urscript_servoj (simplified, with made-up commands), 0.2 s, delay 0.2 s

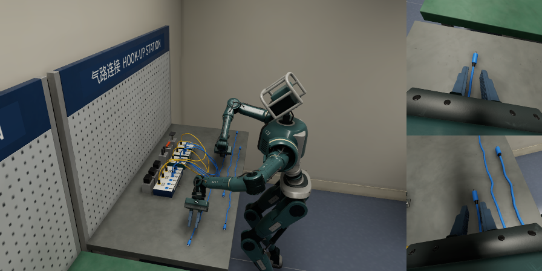R joints 103 10 -124 105 94 -103 -3, 384 -169 59, 2 -72 -69, -100 -3 0, 24. L joints 100 71 -121 99 50 -91 -59, 429 552 61, 2 71 -71, 100 -6 -3, 24. Torso joints 353. Base. Camera 183 1665 1101, 17 -88 -44, -98 -20 3
right: servoj([1.8024, 0.1807, -2.1710, 1.8269, 1.6322, -1.7903, -0.0523])
right: rq_move(200)
left: servoj([1.7507, 1.2373, -2.1166, 1.7338, 0.8759, -1.5931, -1.0289])
left: rq_move(199)
set_torso([0.353])
set_base([0.000, 0.000, 0.0000])

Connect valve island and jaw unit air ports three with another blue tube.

right: servoj([1.7721, 0.2515, -2.2319, 1.8642, 1.5507, -1.7419, -0.0554])
left: servoj([1.6959, 1.2483, -2.1258, 1.6229, 0.8518, -1.4760, -1.0746])
